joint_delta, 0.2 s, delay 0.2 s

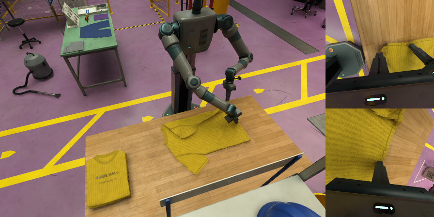R joints 52 -9 -81 37 -98 50 -150, 616 206 22, -4 50 -87, -7 86 50, 0. L joints 11 41 -48 129 -157 93 148, 410 222 95, 25 0 -97, 97 -1 25, 3. Torso joints 925. Base. Camera 1304 -606 1248, -64 16 -75, 29 96 -4

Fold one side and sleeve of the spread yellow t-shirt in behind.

R539610462714446543668520 L513501510474525489484501 B500500500
